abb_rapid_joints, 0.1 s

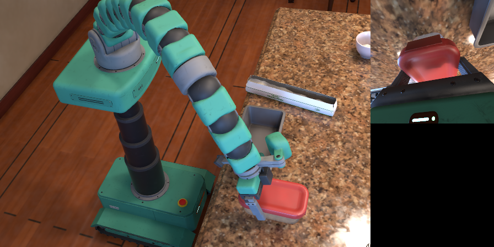R joints 35 20 3 14 13 16 -50, 638 -418 83, 34 0 -94, 0 100 0, 97. Torso joints 435. Camera 729 -1014 1021, -30 62 -73, 94 32 -11
MoveAbsJ [35.4,20.0,3.3,14.4,13.5,15.9,-49.5], vmax, fine, tool0;
g_MoveTo 96.9;
Set_torso [434.9];

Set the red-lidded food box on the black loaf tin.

MoveAbsJ [35.1,17.8,2.8,15.8,12.8,16.3,-47.3], vmax, fine, tool0;
g_MoveTo 87.0;
